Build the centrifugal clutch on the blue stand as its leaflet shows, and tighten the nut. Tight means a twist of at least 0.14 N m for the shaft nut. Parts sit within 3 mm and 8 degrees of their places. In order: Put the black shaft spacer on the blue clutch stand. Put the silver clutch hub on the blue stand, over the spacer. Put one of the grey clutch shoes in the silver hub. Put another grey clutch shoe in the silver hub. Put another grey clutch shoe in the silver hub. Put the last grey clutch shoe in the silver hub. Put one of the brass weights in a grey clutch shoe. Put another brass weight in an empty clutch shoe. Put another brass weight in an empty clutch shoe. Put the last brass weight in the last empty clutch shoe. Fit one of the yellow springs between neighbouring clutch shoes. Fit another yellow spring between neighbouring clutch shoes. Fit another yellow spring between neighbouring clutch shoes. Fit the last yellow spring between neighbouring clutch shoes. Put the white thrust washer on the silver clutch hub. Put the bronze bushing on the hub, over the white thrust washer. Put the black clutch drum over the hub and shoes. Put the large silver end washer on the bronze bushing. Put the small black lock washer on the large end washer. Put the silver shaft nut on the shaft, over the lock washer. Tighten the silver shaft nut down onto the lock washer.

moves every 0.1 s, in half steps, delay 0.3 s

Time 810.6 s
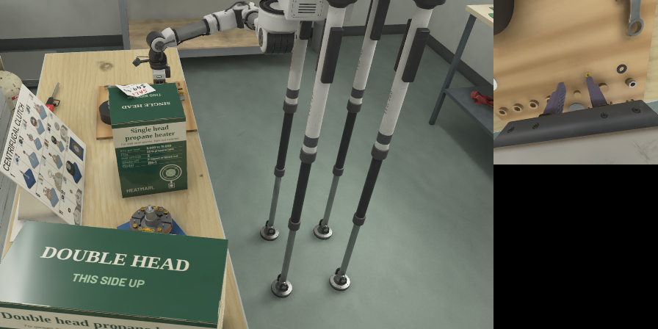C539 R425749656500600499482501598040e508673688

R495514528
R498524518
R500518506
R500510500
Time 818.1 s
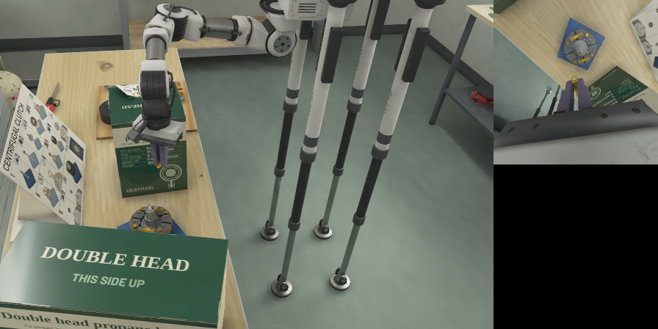C539 R455698477500600500403500524009e451638567

R500602490498490500500
R500590496500494500500
R500572500
R500558500
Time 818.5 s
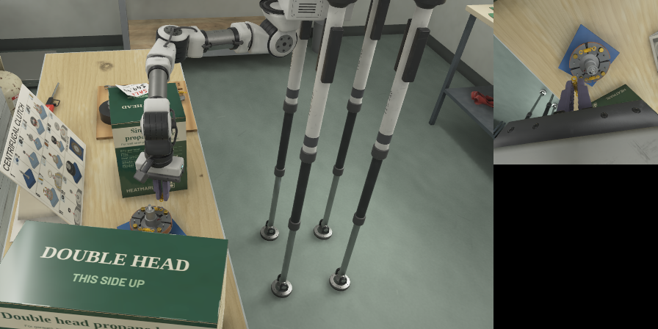C539 R456720471501600499401501514009e453650560

R500538502
R500524502
hold
hold
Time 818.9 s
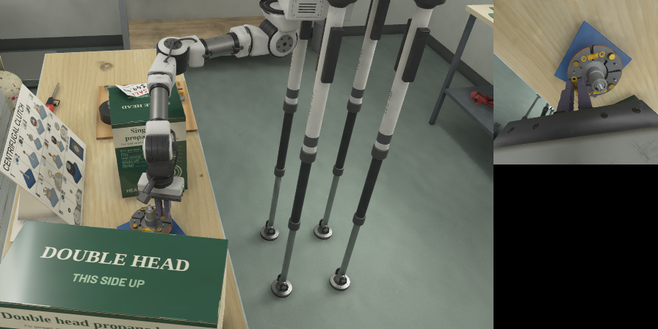C539 R456732470501600499401501513009e453657559

hold
R500500500
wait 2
R500502498
R500508498
R500510498500500502500
R500512498
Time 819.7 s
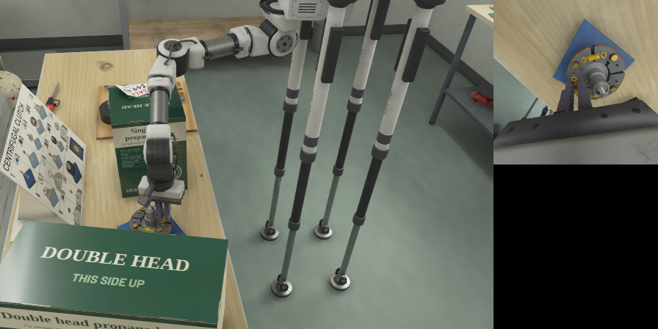C539 R456734471501600499401501513009e454657559

R500512498
R500512500
R500510500
R500510500
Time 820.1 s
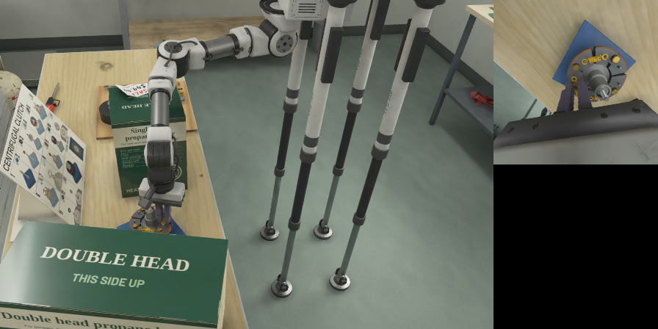C539 R456736470500600499401500513009e454659558

hold
hold
R498502500500500500510
R498502500500500500507
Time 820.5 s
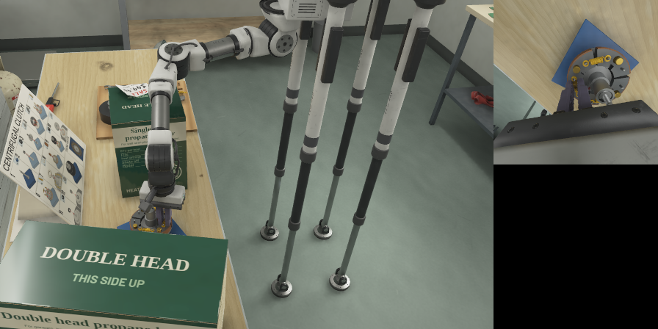C539 R456738470500600499401500513009e454660558

hold
hold
hold
hold
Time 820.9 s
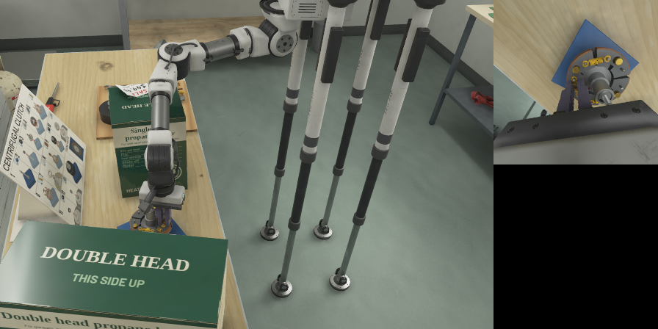C539 R456738470500600499401500513019e454660558

hold
hold
R500490500
R500476500
